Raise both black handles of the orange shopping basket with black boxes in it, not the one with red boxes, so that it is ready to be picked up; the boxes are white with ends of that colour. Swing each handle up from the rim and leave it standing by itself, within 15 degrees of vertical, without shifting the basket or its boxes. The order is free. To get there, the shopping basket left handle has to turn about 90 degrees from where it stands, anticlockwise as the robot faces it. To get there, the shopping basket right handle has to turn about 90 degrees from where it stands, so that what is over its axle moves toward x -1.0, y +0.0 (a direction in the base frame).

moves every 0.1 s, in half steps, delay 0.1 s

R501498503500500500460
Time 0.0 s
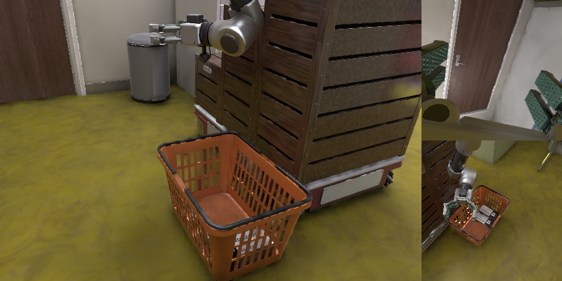C528 R468543500420507559441500419112

R504510500498508495460
R514530497497518486460
R522548494492534476500
R529564492486546471460
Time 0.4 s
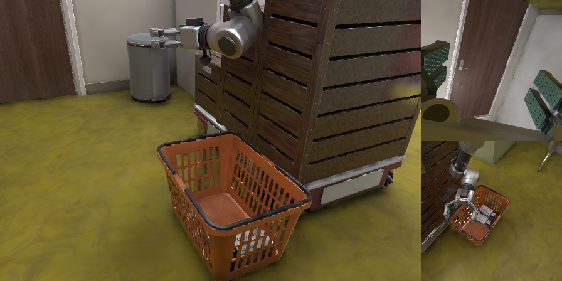C528 R470547500425512565435503424103

R530570490475556471460
R532572489466560472460
R530566488459562473460
R528562489453562477476
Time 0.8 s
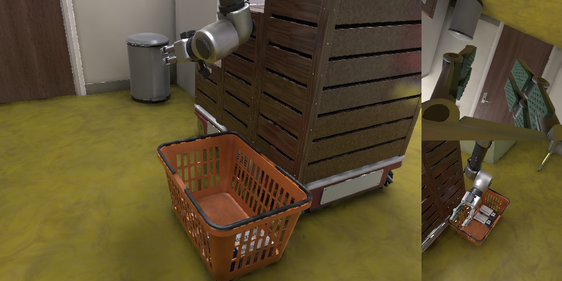C528 R476562498458537583412507453041

R523556490448560480500
R521554491445558483500
R519550490442556488500
R519548490442556494500
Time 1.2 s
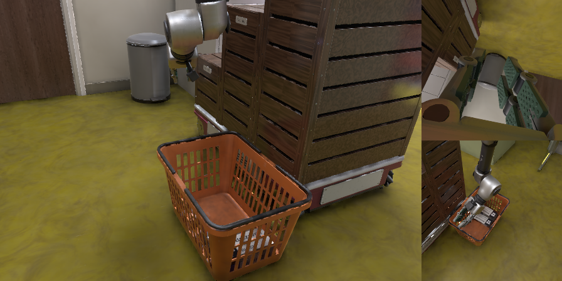C528 R481574496498568574401508489030

R516546491441554498500
R514546491441554503500
R512546492443554510500
R512548492444554517500
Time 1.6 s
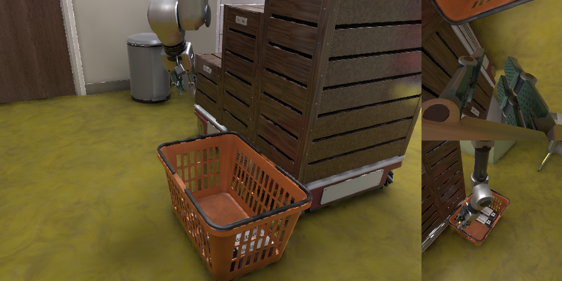C528 R484584494519590538403511523030

R511546494447556520500
R510544495451560522500
R509544495453562522500
R509544495454562523500
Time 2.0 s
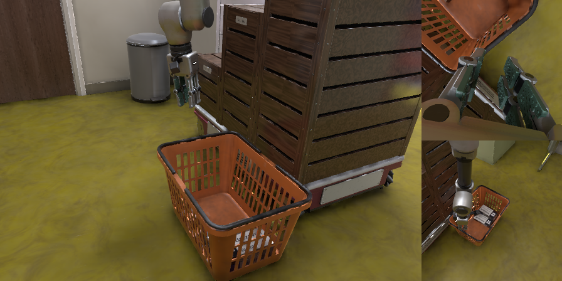C528 R486594492512599498418511556030

R509544495457558528500
R506546496463556539500
R503546497475548548500
R502544501487540551500
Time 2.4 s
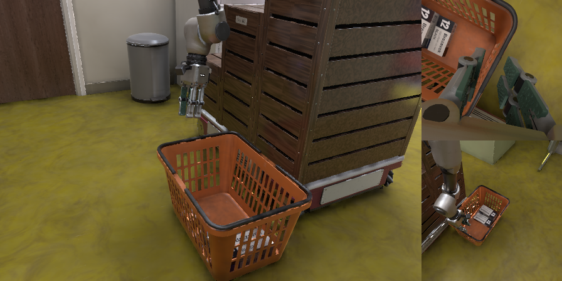C528 R487604490484594472443514581030

R501534503497528546500
R501524503503518536500
R499512502504510523500
hold
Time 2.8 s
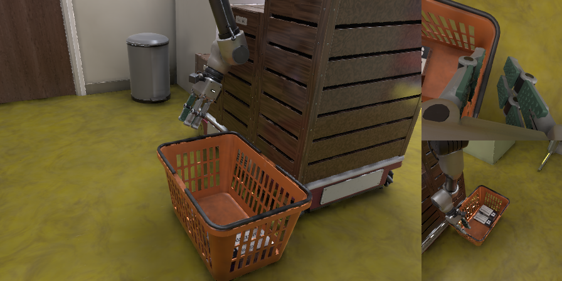C528 R487610491454585475455502589030

hold
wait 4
R502496501
hold
hold
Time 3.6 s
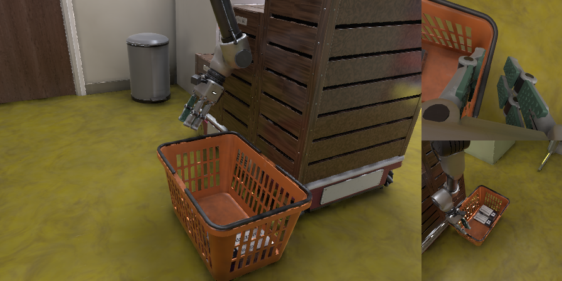C528 R487610491451584476456500590030

R500498500
R494506498
R490518494
R488526491499500502500
R490528492
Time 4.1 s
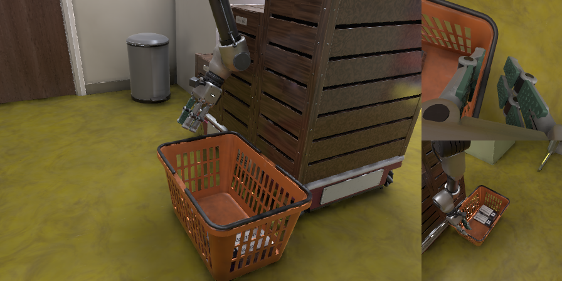C528 R485613490451584476456500590030

R493530495
R496530499
R500522500
R502514501
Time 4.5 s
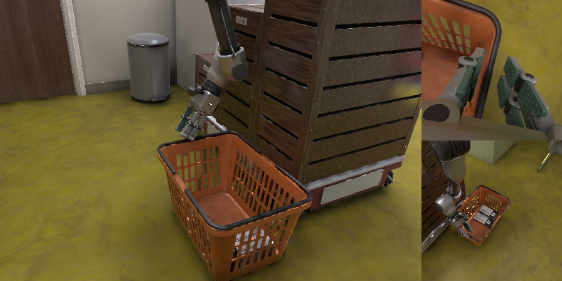C528 R484620489451584476456500590030

R502506501
hold
hold
R499498502500500500480
hold
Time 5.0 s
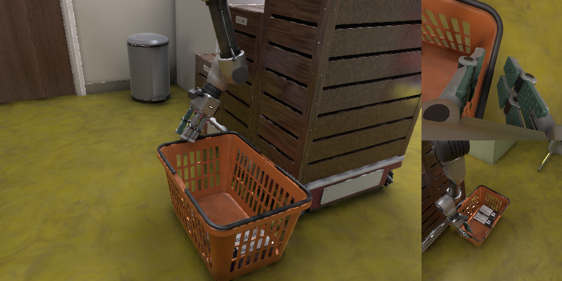C528 R484621489451584476456500590030

hold
hold
hold
hold
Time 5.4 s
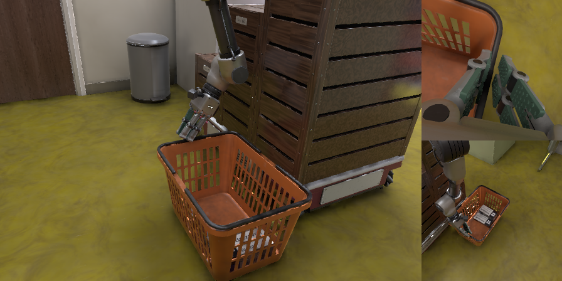C528 R484621489451584476456500590010

hold
R500502500
R500506500500500500497
hold
R502504501500500500506
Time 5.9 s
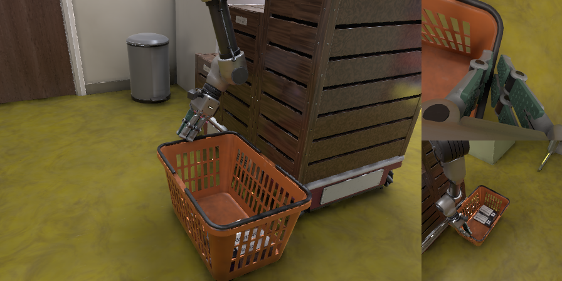C528 R484622489451584476456500590011

hold
hold
hold
hold
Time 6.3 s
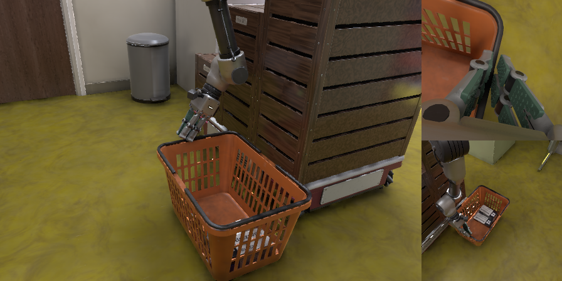C528 R484622489451584476456500590010

hold
R504494501501500509500
R506484500500500517500
R508472497503500525500
R509466495507500526500
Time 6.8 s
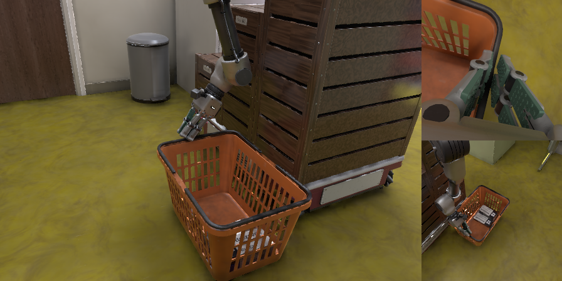C528 R485620489445580477456496590010

R507462492511498526500
R509458488517498522500
R509452482526498521500
R511446477531500519500
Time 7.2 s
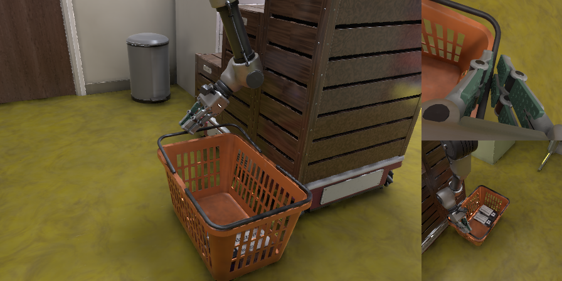C528 R486613488432572484458479588010

R514440471534500518500
R518436466532500517500
R520432459520500510500
R523428451
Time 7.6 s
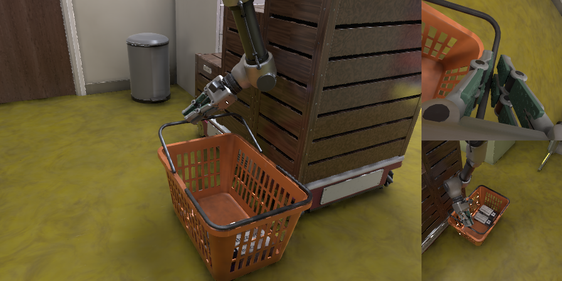C528 R489601482424565501462454580010

R526428444500500500500
R530434439498500499510
R533442433487500495503
R533450433474498490500
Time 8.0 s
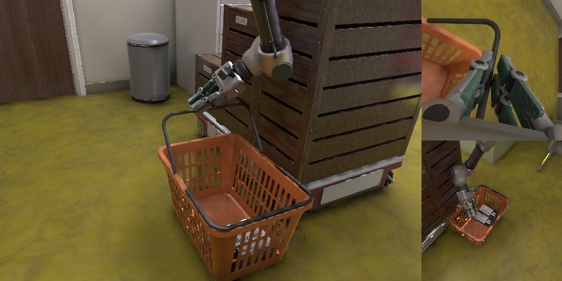C528 R495587471424565502462453580011

R533462433467498485500
R531470437465500484500
R530478441465500484500
R525486447467498485500
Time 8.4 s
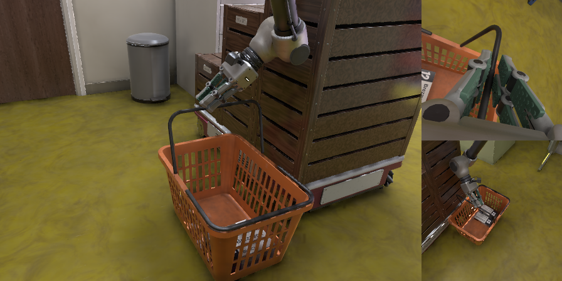C528 R501580458430571487459475588014

R520492460468498483500
R514494471469498486500
R508496484480500490500
R506498491491500496500
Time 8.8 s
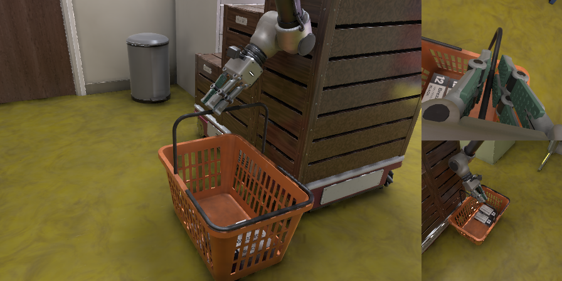C528 R504579450438573472457498590013

hold
hold
hold
hold
R501486503500500500517
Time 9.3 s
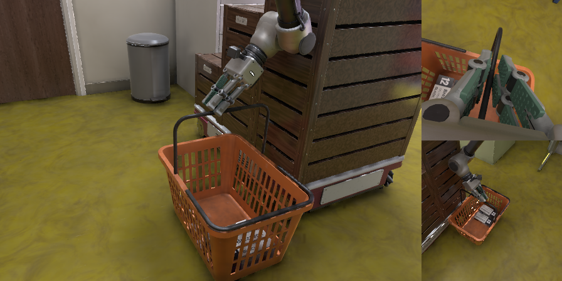C528 R505579449438573470457500590013

R502474501
R506464490
R511464477501500498500
R523472451
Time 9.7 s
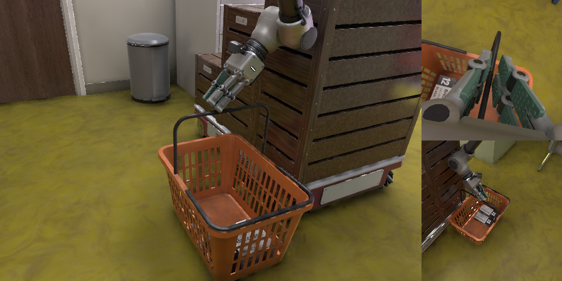C528 R505575449438573470457500590018

R535484428501500496500
R544500410501500496500
R545512406502500494500
R546524404502500494500
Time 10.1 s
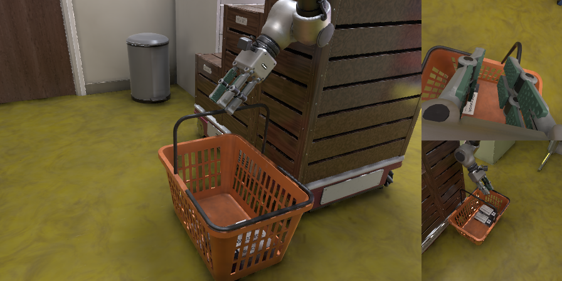C528 R511572435440574471457500590031

R545532406503500493500
R544544410503498493500
R542554415504498491500
R537564422504500491500
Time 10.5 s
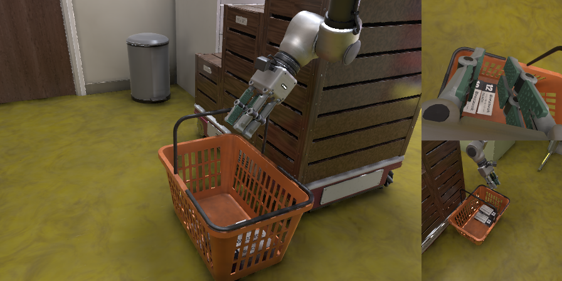C528 R520580416443577473457500590030

R532570429504500491500
R528580440504500489500
R524586449504498489500
R516586463504498489500
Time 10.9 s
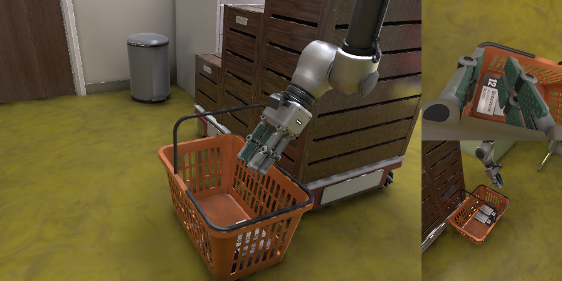C528 R527595401447581475457500590031

R509576476504498491500
R503558486503500493500
R502540494
R501520498
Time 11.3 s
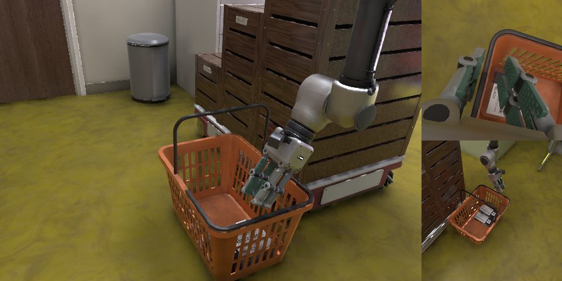C528 R529611395452585478457499590031

hold
hold
R499496502501500498500
hold
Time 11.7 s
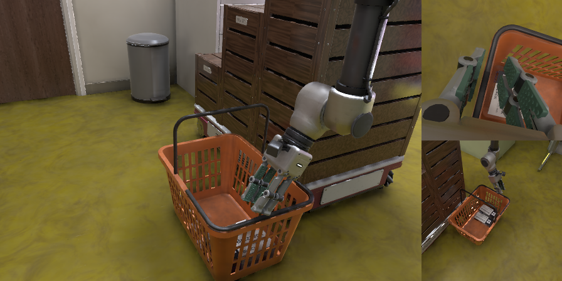C528 R529614395453585478457500590031

hold
hold
R504516500
R505534498
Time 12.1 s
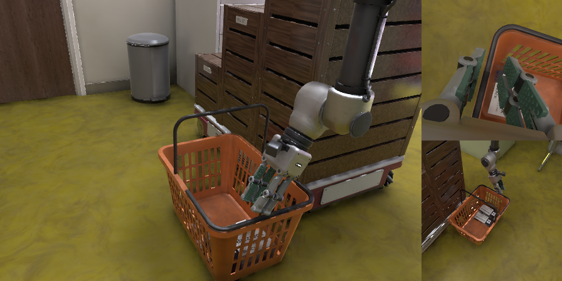C528 R529614395453586478457500590031

R504538500
R502524501
hold
R501500503
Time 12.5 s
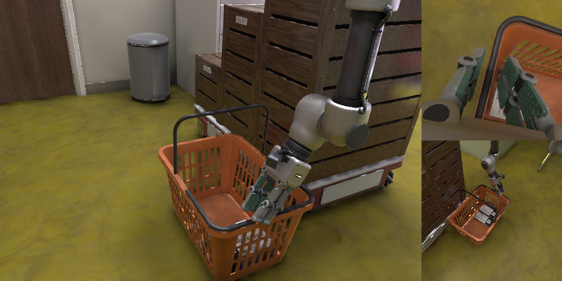C528 R530621395453586478457500590031

hold
R500496500498500499480
hold
hold
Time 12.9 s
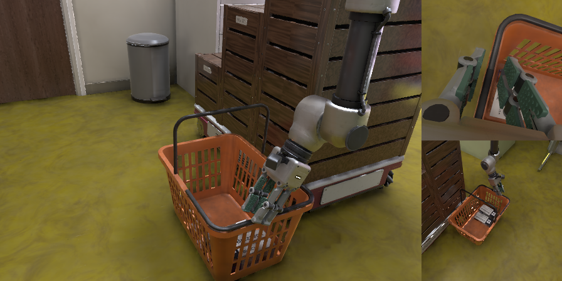C528 R530622395454586478457500590031

hold
hold
hold
R500498500
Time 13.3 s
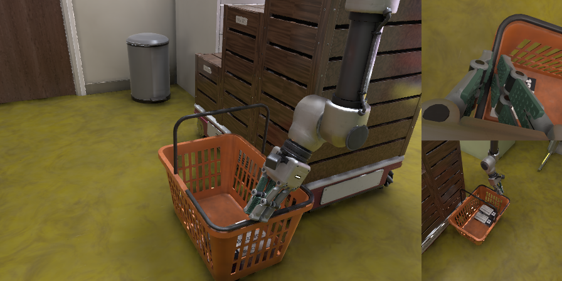C528 R530622395454586478457500590011

R500502500
R500506500
R500506500
R500506500500500500503
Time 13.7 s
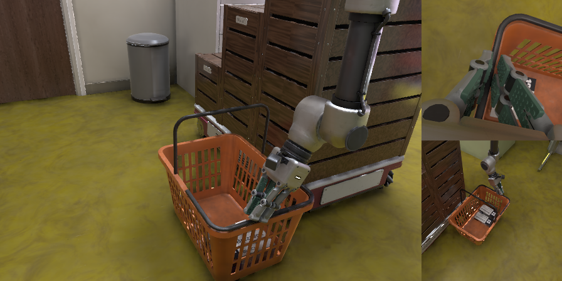C528 R530622395454586478457500590011

hold
R500506500500500500497
hold
R499506502498500499494
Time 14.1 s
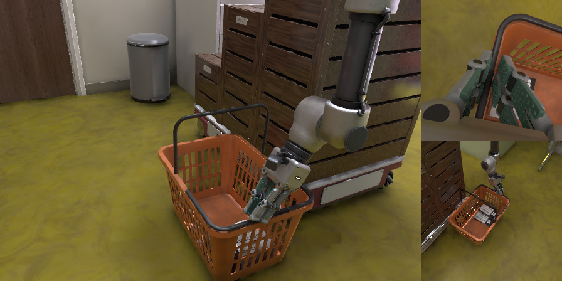C528 R530622395453586478457499590013

hold
hold
hold
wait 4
R501494503491500507500
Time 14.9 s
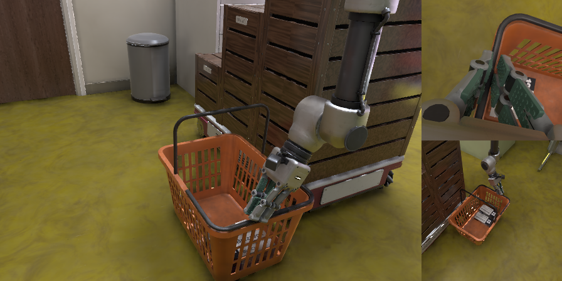C528 R530622395454586478457500590010

R502484505485500511500
R502472505479500509500
R502466507478502502500
R498462510475502497500
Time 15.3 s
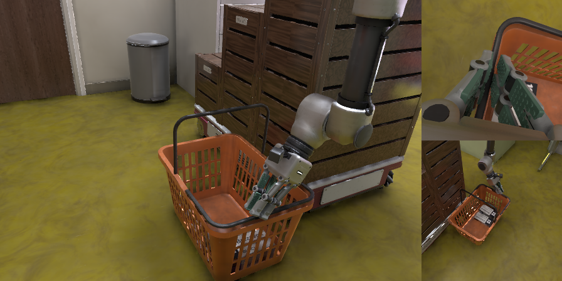C528 R530619396450581470457507590010

R495456513473500492500
R493450519471500486500
R491446524468500483500
R486440531466500482500
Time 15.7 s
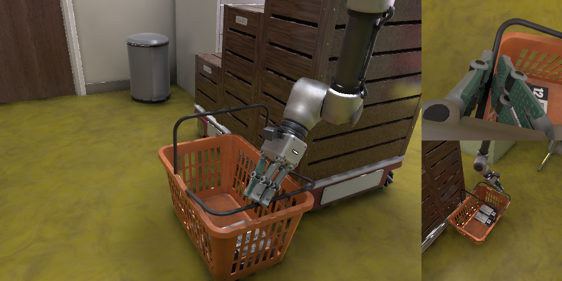C528 R529610398455577454458528587010

R484436537467500485500
R481432544478502489500
R477428549
R471430557
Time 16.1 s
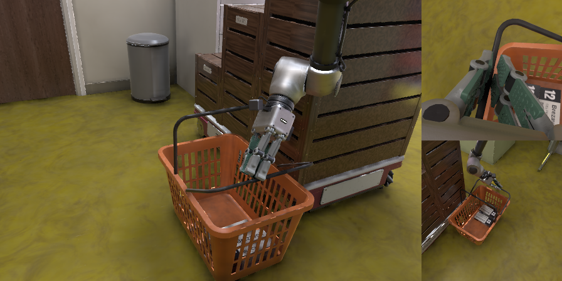C528 R526598405463570440462548579010

R468434565503500503503
R467442569513500510500
R466452570525500514500
R467462569532500517500
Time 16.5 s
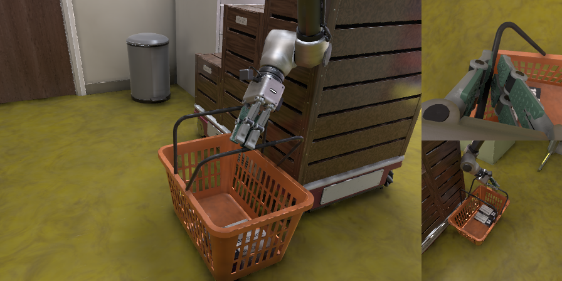C528 R520585417461572443460543581011

R467472567534502518500
R470480561532502517500
R474486556532502517500
R478492545532500517500
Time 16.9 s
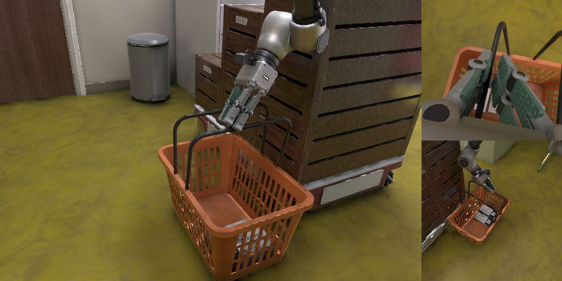C528 R514580430453578460458520588013

R484496530530500516500
R491498518522502511500
R496498511
hold
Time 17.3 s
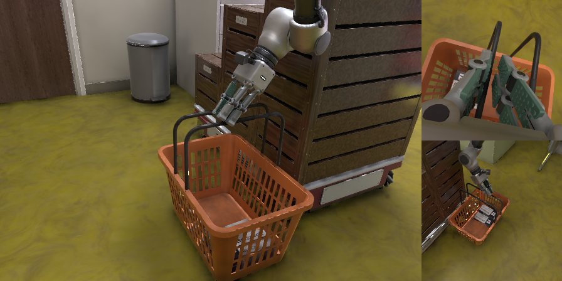C528 R512580435446580473457501590013

hold
hold
R501484503500500500517
R501472503500500500540
R502458501500500500540
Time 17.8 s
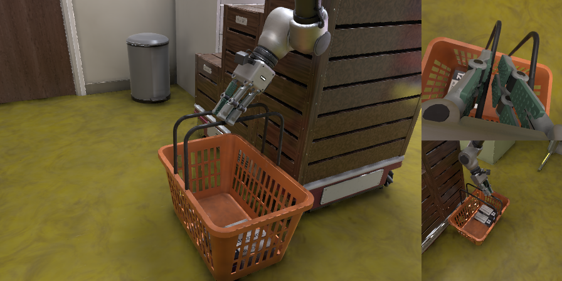C528 R511579436446580474457500590013

R500450500500500500540
R503434503500500500540
R507422505500500500540
R510420506499500502540
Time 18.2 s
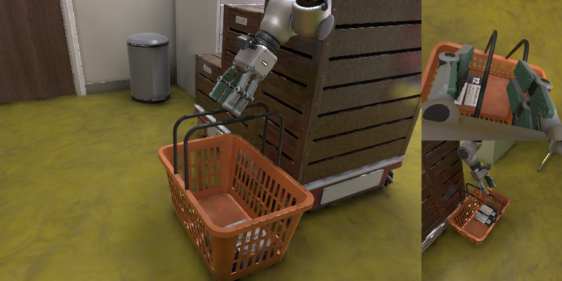C528 R512569436446580474457500590067

R512430507499500502533
R512444507
R510460506
R507478505
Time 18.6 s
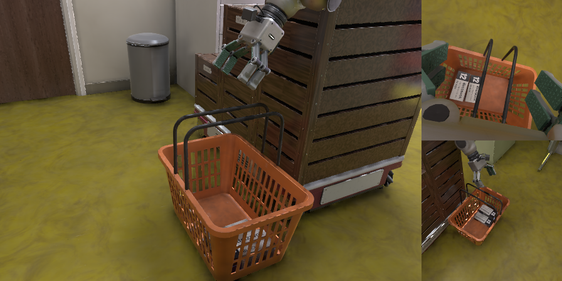C528 R514555437445580474457500590112

hold
hold
hold
hold
